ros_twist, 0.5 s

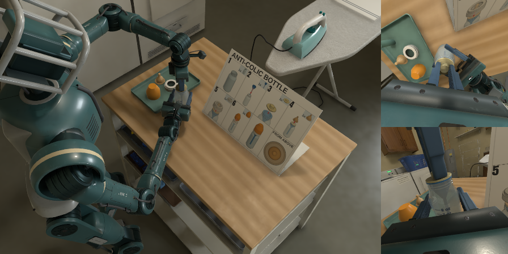R 490 202 94, 55 83 0, 83 -55 0, 60. L 485 193 156, 0 1 -100, -23 -97 -1, 20. Base. Camera 189 -755 1185, 20 57 -80, 94 -34 0

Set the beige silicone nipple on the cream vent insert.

right_twist: {linear: {x: 0.000, y: 0.000, z: 0.000}, angular: {x: 0.00, y: 0.00, z: 0.00}}
right_gripper: {position: 0.050}
left_twist: {linear: {x: 0.000, y: 0.000, z: 0.002}, angular: {x: 0.00, y: 0.00, z: 0.00}}
left_gripper: {position: 0.030}
cmd_vel: {linear: {x: 0.000, y: 0.000}, angular: {z: 0.000}}
